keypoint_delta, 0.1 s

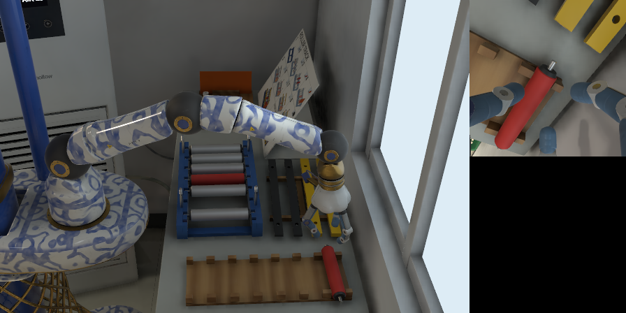R 240 973 1086, 9 100 2, 99 -9 7, 51, tips 0 -34 146, 29 16 147, -29 17 146. Base. Camera 1071, 0 57 82, 100 0 0

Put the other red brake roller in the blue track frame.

R504501496506501502498500498t500500500i501500500m500500500 B500500500
